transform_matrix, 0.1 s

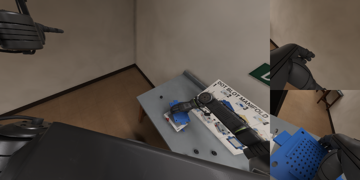R 417 -253 101, 0 0 -100, -29 96 0, 81, tips 14 -20 98, 18 98 99, 4 98 101, -10 98 98, -23 90 84. L 425 431 579, 89 9 -45, 12 -99 4, 81, tips 13 10 103, 18 -89 104, 3 -89 105, -11 -90 102, -24 -88 86. Base. Camera 122 16 746, 54 12 -83, 22 -98 0
right matrix: -0.957 -0.291 0.004 0.417 -0.291 0.957 0.002 -0.253 -0.004 0.001 -1.000 0.101; gripper: 0.081; thumb: 0.014 -0.020 0.098; index: 0.018 0.098 0.099; middle: 0.004 0.098 0.101; ring: -0.010 0.098 0.098; little: -0.023 0.090 0.084
left matrix: 0.440 0.125 0.889 0.425 0.091 -0.991 0.094 0.431 0.893 0.040 -0.448 0.579; gripper: 0.081; thumb: 0.013 0.010 0.103; index: 0.018 -0.089 0.104; middle: 0.003 -0.089 0.105; ring: -0.011 -0.090 0.102; little: -0.024 -0.088 0.086
base: 0.000 0.000 0.000

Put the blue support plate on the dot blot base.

right matrix: -0.879 -0.476 -0.006 0.399 -0.476 0.879 0.000 -0.255 0.005 0.003 -1.000 0.096; thumb: 0.010 -0.017 0.099; index: 0.018 0.088 0.103; middle: 0.004 0.092 0.102; ring: -0.009 0.092 0.100; little: -0.024 0.090 0.084
left matrix: 0.440 0.125 0.889 0.425 0.092 -0.991 0.094 0.431 0.893 0.040 -0.448 0.579
